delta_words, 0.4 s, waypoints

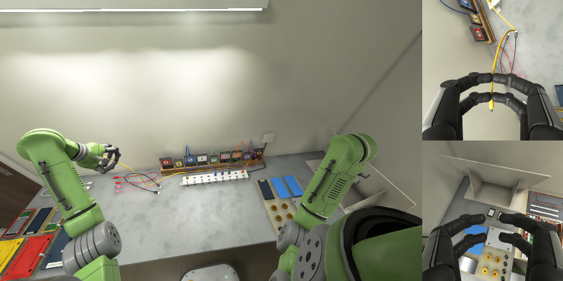R 531 479 327, 59 77 25, 40 0 -92, 20, tips 19 -18 131, 18 18 131, -18 18 130, -18 -18 131. L -427 491 383, 9 88 47, -31 48 -82, 0, tips 19 6 131, 18 -6 131, -18 -9 130, -18 6 130. Base. Camera 808, 0 69 72, 100 0 0

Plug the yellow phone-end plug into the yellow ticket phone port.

R left 3 up 1 tipaway 0 open 1t500499500i500501500m500499499r500501500 L right 41 down 21 away 20 tipaway 11 ccw 12 tipright 16t500486489i500522483m500520486r500480485 B500500500
